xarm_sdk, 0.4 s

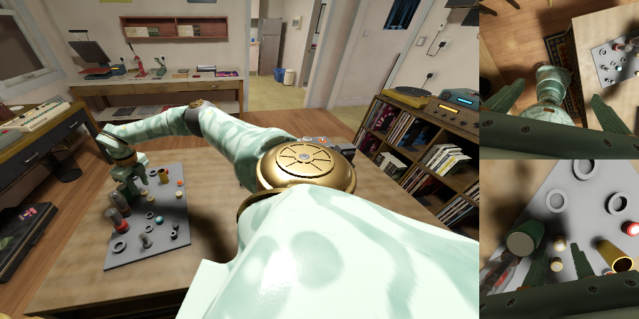R 561 -382 62, 0 0 -100, 1 -100 0, 38. L 410 13 376, 0 0 -100, 0 -100 0, 110. Base. Head -72 39. Camera 74 -73 547, 24 -74 -63, -95 -31 0
right.set_servo_cartesian([561.3, -381.7, 62.4, -180.0, 0.1, 0.4])
right.set_gripper_position(294)
left.set_servo_cartesian([409.6, 13.4, 376.4, 179.9, -0.1, 0.0])
left.set_gripper_position(850)
base.move(0.0, 0.0, 0.0)
head.move(-72.0, 39.1)

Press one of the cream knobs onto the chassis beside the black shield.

right.set_servo_cartesian([562.6, -382.8, 48.0, -180.0, 0.1, 0.4])
left.set_servo_cartesian([409.5, 13.4, 376.5, 179.8, -0.2, 0.0])
base.move(0.0, -0.1, 0.0)
